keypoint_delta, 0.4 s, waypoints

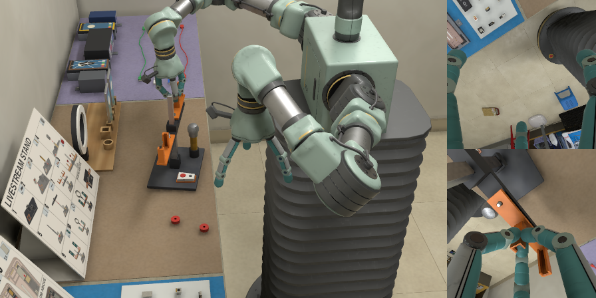R -161 948 1590, 10 99 6, -30 -2 95, 1, tips 0 -9 144, 6 3 143, -8 6 144. L 51 770 1003, 0 100 0, -8 0 100, 142, tips 0 82 147, 71 -41 147, -71 -41 147. Base. Camera 1959, -1 59 81, 100 1 0

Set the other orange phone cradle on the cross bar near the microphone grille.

R499503500510501475490499527t500526481i475490481m531475466 L499500500500500501500500501 B500500500
